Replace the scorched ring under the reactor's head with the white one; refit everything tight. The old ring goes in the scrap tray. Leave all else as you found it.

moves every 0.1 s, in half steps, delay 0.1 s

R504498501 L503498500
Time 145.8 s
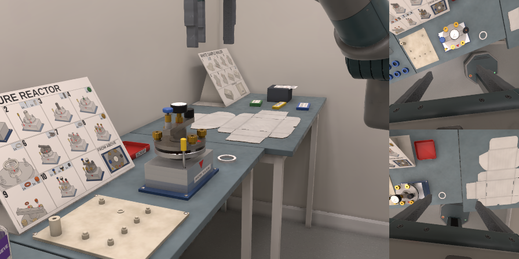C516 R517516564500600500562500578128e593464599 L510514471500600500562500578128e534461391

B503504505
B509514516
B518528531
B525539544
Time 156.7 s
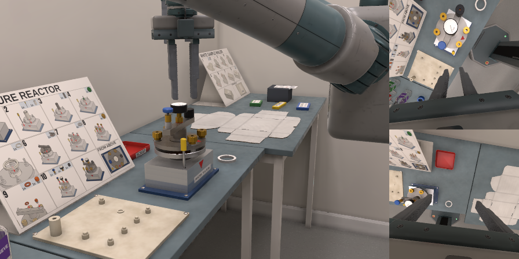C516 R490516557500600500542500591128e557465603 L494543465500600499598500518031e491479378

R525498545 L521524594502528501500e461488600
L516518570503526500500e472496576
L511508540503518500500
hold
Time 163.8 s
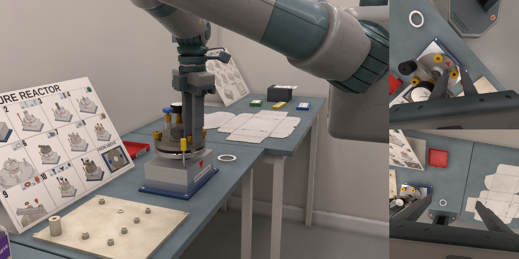C516 R494516565500600500542500591128e564466610 L498573482498600502542503409029e480477403

L500498500499642504500
L503498502499644504500e493524495
L503498502497646505500
L503498500497646505500
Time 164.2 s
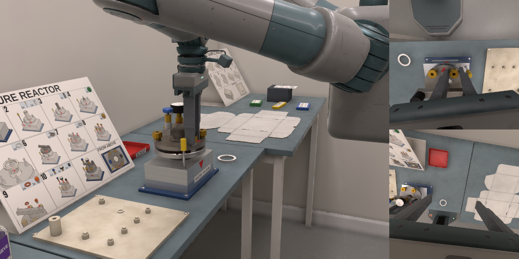C516 R494516565500600500542500591128e564466610 L498573482498600503460502408029e478486400

L503498500497644505500e496516499
L501498498498644503500
L503498500498644503500e497514498
L502498501498644503500
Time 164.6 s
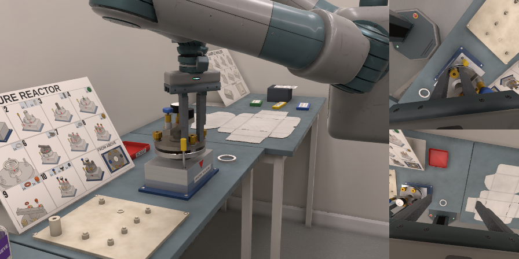C516 R494516565500600500542500591128e564466610 L498573482498600503404499470029e477488400

L502498501497644505500e494514501
L502500501497646505500
L503500500497646505500e496512499
L503500500498644503500
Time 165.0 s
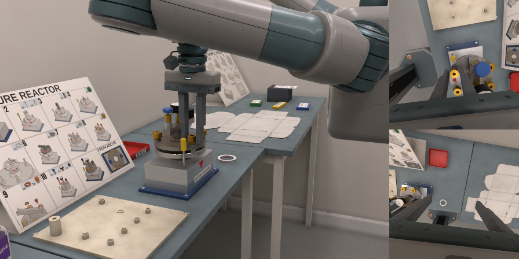C516 R494516565500600500542500591128e564466610 L497573482498600503410497543029e476491400

L503498500498644503500
L503498500498644503500e497514498
L503498500497644505500
L502498501497644505500
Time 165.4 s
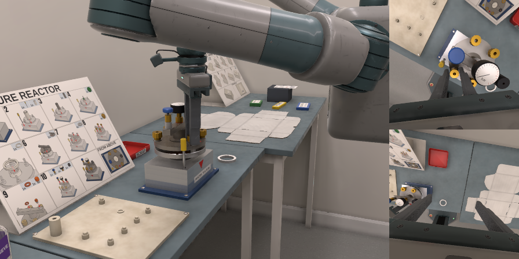C516 R494516565500600500542500591128e564466610 L498573481498600503474497596029e476494399

L502498501497646505500e495516504
L502498501497646505500
L503498500498644503500e498508499
L503498500498644503500
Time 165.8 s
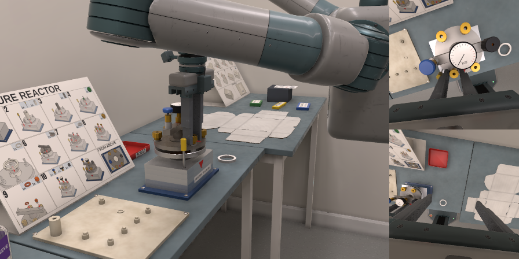C516 R494516565500600500542500591128e564466610 L497573482498600503564499576029e475496399

L503498500498638503500
L502498501498568503500e496506502
L502498501500476500471
L503498500501400498500e502486501
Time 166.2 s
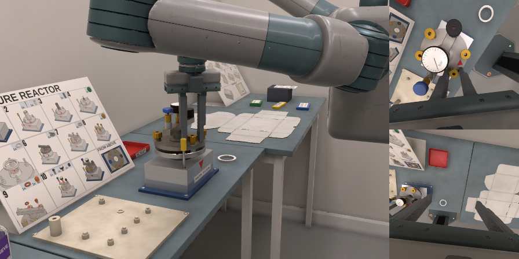C516 R494516565500600500542500591128e564466610 L498573482498600503597501524029e475498399

L503498500502368497500
L503498500502358497500
L503498500503356495500e503490500
L503498500505354496500
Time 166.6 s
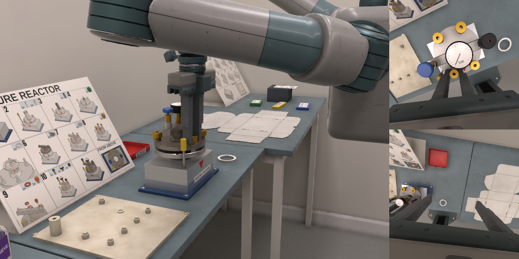C516 R494516565500600500542500591128e564466610 L497573482498600502555500584024e475495400

L503498500505354496500e504486498
L503498500505356496500
L503498500506356495500
L503498500507356497500e503494492
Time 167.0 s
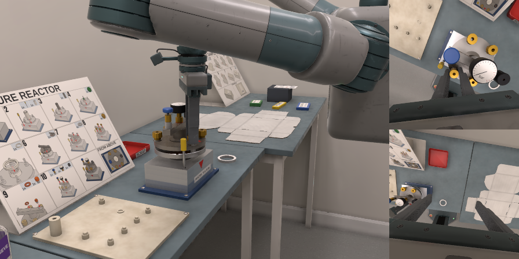C516 R494516565500600500542500591128e564466610 L497573482498600501473498596024e476493400

L503498500507354497500e505488496
L503498500504354498500
L503498500504356498500e504486501
L503498500504356498500
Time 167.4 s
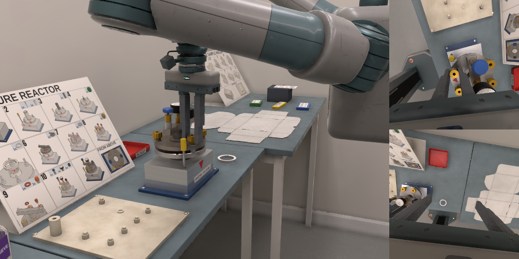C516 R494516565500600500542500591128e564466610 L497573482498600502409498542024e476491400

L503498500504356498500e503486502
L503498500502354497500
L503498500503356495500e505482506
L503498500503356495500
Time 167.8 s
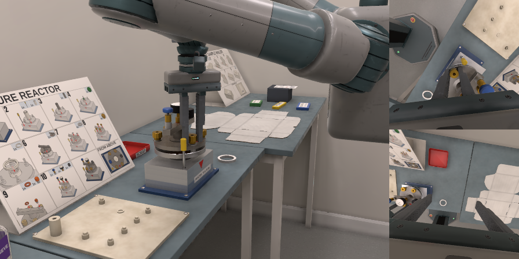C516 R494516565500600500542500591128e564466610 L497573482498600503409499459024e477488400

L503498500503356495500
L503498500503354495500e503488502
L503498500503354495500
L503498500505354496500e506482502
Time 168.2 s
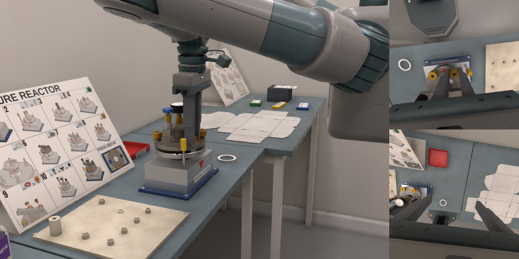C516 R494516565500600500542500591128e564466610 L498573482498600502461501408024e478485401

L503498500505356496500
L503498500505356496500
L503498500505386496500
L503498500504430498500
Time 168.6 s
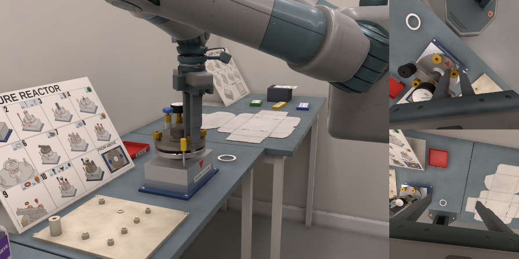C516 R494516565500600500542500591128e564466610 L498573482498600502553502415024e479482401

hold
L503498500502492501500
hold
hold
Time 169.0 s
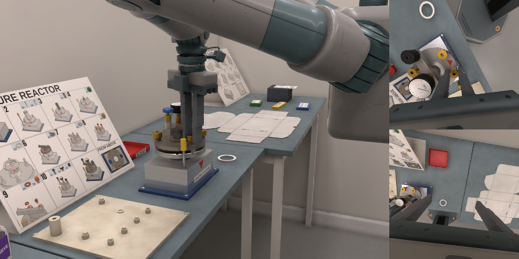C516 R494516565500600500542500591128e564466610 L498573482499600502569502428024e479482401

L503498500500548503510e500502500
L503498500499596504505
L503498500499632504500e495514497
L500498500499642504500
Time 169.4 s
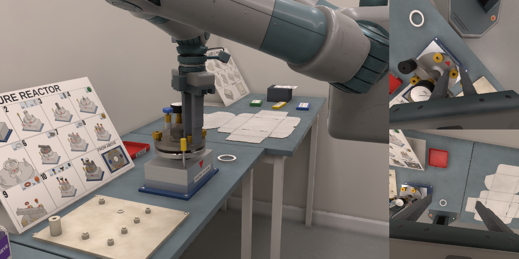C516 R494516565500600500542500591128e564466610 L498573482498600502542503409029e479482401

L500498500499644504500e495520497
L502500501498644506500
L503498500498644506500e496516499
L503498500497644505500
